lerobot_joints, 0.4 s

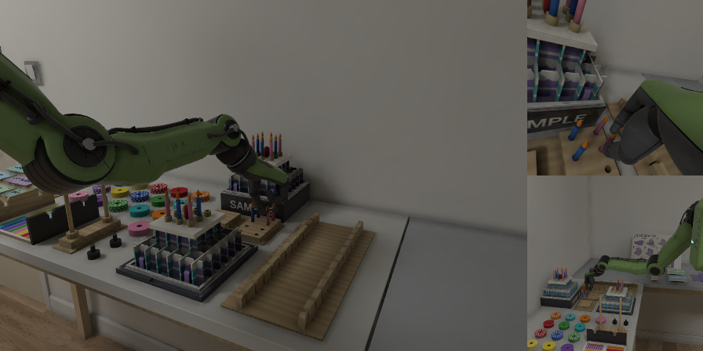R joints 26 25 64 -56 44, 615 -440 52, 13 1 -99, 69 -72 8, 5, tips 15 32 125, 16 61 126, 6 43 74, -10 40 66. Torso joints 830. Base. Camera -100 -729 367, 88 37 -29, 39 -92 0
{"j1.pos": 25.6, "j2.pos": 25.2, "j3.pos": 64.3, "j4.pos": -55.9, "j5.pos": 43.9, "grip.pos": 6, "thumb_x.pos": 14.9, "thumb_y.pos": 32.0, "thumb_z.pos": 124.5, "index_x.pos": 15.5, "index_y.pos": 61.5, "index_z.pos": 125.7, "middle_x.pos": 6.4, "middle_y.pos": 43.4, "middle_z.pos": 74.1, "ring_x.pos": -9.9, "ring_y.pos": 40.2, "ring_z.pos": 66.0, "t1.pos": 829.7, "forward.pos": 0.0, "left.pos": 0.0, "turn_left.pos": 0.0}

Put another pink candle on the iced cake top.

{"j1.pos": 25.6, "j2.pos": 24.8, "j3.pos": 62.5, "j4.pos": -54.0, "j5.pos": 43.6, "grip.pos": 4, "thumb_x.pos": 15.0, "thumb_y.pos": 34.4, "thumb_z.pos": 124.5, "index_x.pos": 15.5, "index_y.pos": 59.0, "index_z.pos": 125.7, "middle_x.pos": 6.4, "middle_y.pos": 43.2, "middle_z.pos": 74.0, "ring_x.pos": -9.9, "ring_y.pos": 40.1, "ring_z.pos": 65.8, "t1.pos": 829.7, "forward.pos": 0.0, "left.pos": 0.0, "turn_left.pos": 0.0}
